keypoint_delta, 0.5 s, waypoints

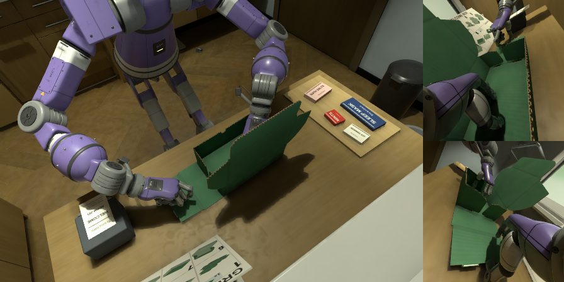R -165 703 313, 23 97 -8, 97 -22 8, 35, tips 14 12 110, 15 80 110, 7 43 74, -10 40 66. L 65 704 488, 0 100 0, 34 0 94, 42, tips 15 -18 125, 21 -75 125, 4 -75 125, -13 -75 121. Base. Camera 722, -7 79 60, 100 9 0

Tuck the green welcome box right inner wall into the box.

R493471494546496529532481524t505504498i500500501m500500500r500500500 L501514502494500486504500514t501491499i500501500m501500500r500500500 B500500500
